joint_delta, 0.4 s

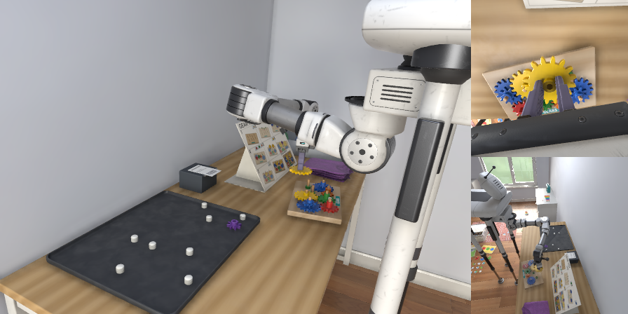R joints -5 99 97 107 83 81 58, 558 -361 129, -1 1 -100, 35 -94 -1, 21. Torso joints 634. Base. Camera 59 761 553, 56 -77 -32, -80 -60 5

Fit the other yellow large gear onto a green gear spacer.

R591471529431523486484479 B500500500
